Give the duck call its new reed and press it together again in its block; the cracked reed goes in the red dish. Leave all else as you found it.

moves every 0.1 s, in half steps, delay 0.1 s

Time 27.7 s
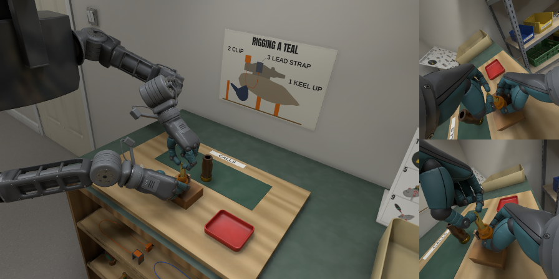C531 R487637415548558566581499442014t515527624i515567625m506545562r490543556e355619382 L488621416503600497419504558004t517467608i519442610m506454563r490457556e464598520

hold
hold
L501496498
hold
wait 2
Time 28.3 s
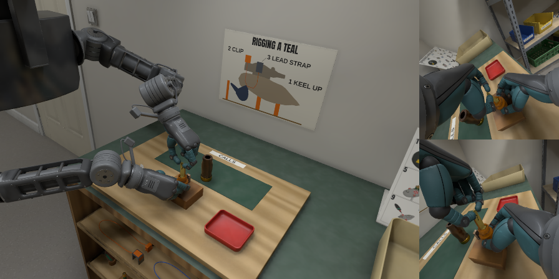C531 R487637415548558566581499442014t515527624i515567625m506545562r490543556e355619382 L488620416503600497419504558004t517467608i519442610m506454563r490457556e464598520

L500500500t502485492i502515491
Lt501500500i500501500
Lt500502500i499498500
Rt501534486i505469488 L498500499t499505500i498495500
Lt499507499i498490499m500501503r500501502
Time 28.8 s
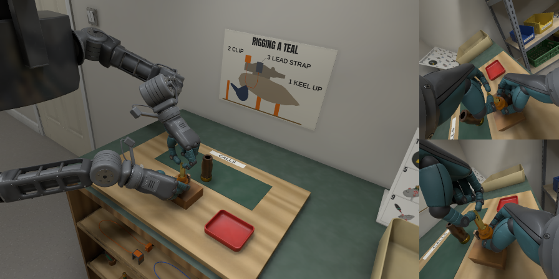C531 R487637415548558566581499442014t515527624i515567625m506545562r490543556e355619382 L489620416504600497419505558005t518468608i519442610m506454563r490457556e464598520

Lt500504499i499493498m500501506r500501505
Lt500500499i499497498r500501505
Lm500500506r500501506
Lm500501505r500501505
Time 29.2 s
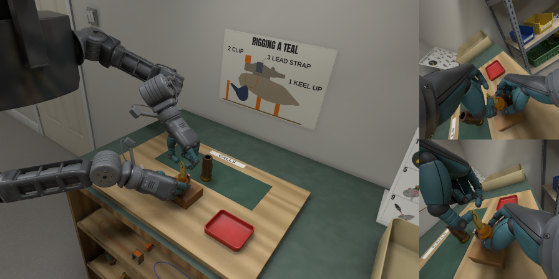C531 R487637415547558566581500442014t517528624i520567626m506545562r490543556e355619382 L488620415504600497419505558014t517473607i518434608m506456568r490458560e464598520

Lm500501505r500501504
L499502502
Rt501534486 L498504504
L498506504
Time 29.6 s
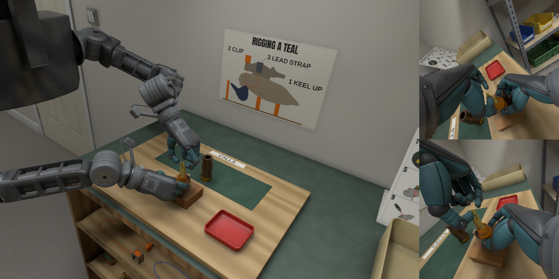C531 R487637415547558566581500442014t517528624i520567626m506545562r490543556e355619382 L488620416503600497419505558012t517472607i517434608m506457574r490460566e464598520

hold
hold
hold
L500498504500494500500t500495500i500505500
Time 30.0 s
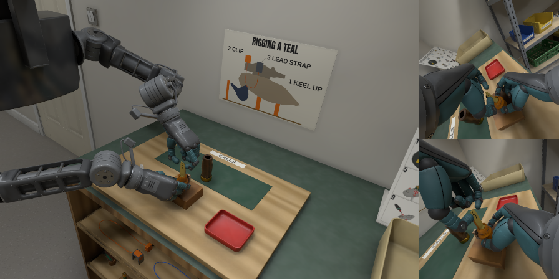C531 R487637415547558566581500442014t517528624i520568626m506545562r490543556e355619382 L488621416503600497419505558012t517472607i517434608m506457574r490460566e464598521

L501498507500488500500e503492499
Li501505500
Rt502534486 L501500503i501505500
Li500505500
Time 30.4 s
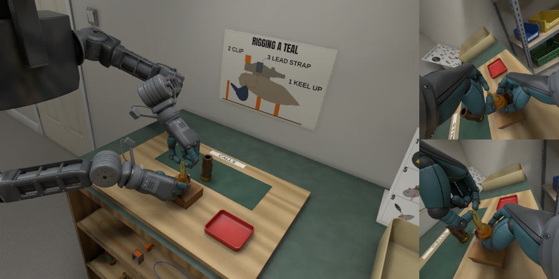C531 R487637415547558566581500442014t517528624i520568626m506545562r490543556e355619382 L488621417504600497416505554004t517467607i518439608m507457574r490460566e465597521

Lt500499500i500500499
Lt500501499i500501499
Lt501492495i502510494m500500499r500500499
Lt503483490i504519489m500500497r500500497
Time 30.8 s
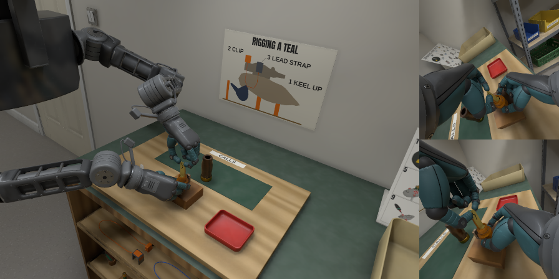C531 R487637415547558566581500442014t518527624i520567626m506545562r490543556e355619382 L488621417504600497416505554004t517467606i518440608m507457574r490460566e465597521

Lt504476485i506524483
L499500502t504476484m500500497r500500497
Rt503534486 Lt504475483i506525482m500500497r500500497
Lm500500497
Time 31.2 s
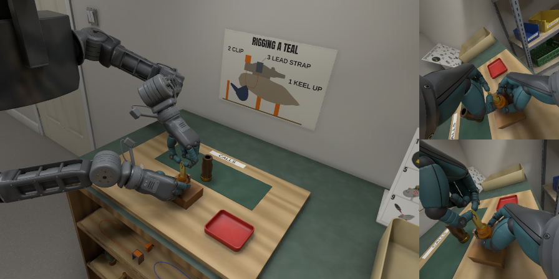C531 R487637415547558566581500442014t518527624i520567626m506545562r490543556e355619382 L488621417504600497416505554003t518467607i518441608m507457571r490460562e465597521

Li506525481m500500497r500500497
hold
Lm500500497r500499497
hold
L500498500t503475482m500500497r500499498
